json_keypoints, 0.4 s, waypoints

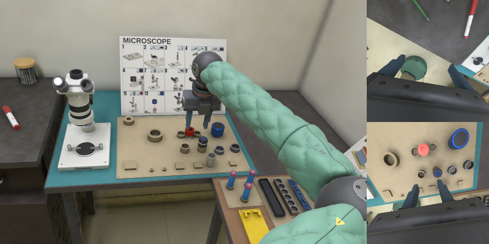R 880 -427 120, 7 2 -100, 24 -97 -1, 46. L 671 237 255, 0 0 -100, 50 -87 0, 110. Camera 117 -381 680, 81 0 -59, 7 -99 10
{"right": {"points": [871.8, -429.6, 239.7, 871.6, -394.5, 120.3, 887.6, -458.9, 119.8]}, "left": {"points": [670.8, 236.7, 375.0, 703.3, 180.3, 255.1, 638.8, 293.1, 254.9]}}

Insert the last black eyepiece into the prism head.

{"right": {"points": [896.2, -459.1, 197.8, 889.0, -426.3, 78.0, 904.4, -490.8, 77.7]}, "left": {"points": [671.2, 236.6, 374.7, 703.7, 180.1, 254.8, 639.2, 292.9, 254.7]}}
